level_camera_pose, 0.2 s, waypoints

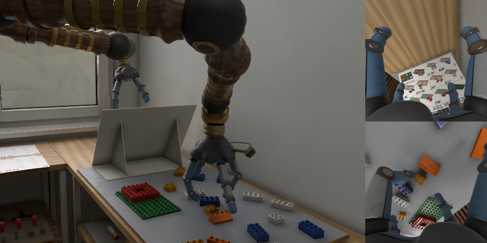R 93 388 972, -1 100 0, -96 -1 -29, 72, tips 0 -46 179, 146 0 158, 0 45 179, -146 0 158. L -251 216 1735, 20 97 -14, 59 0 81, 195, tips 0 110 179, 110 0 179, 0 -110 179, -110 0 179. Base. Camera 469, 0 18 98, 100 -2 0
R523597493499600500404499471072t500500500i500500500m500500500r500500500 L437554684520597486559500581195t500500500i500500500m500500500r500500500 B500500500

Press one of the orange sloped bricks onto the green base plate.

R529601489500600500409500459071
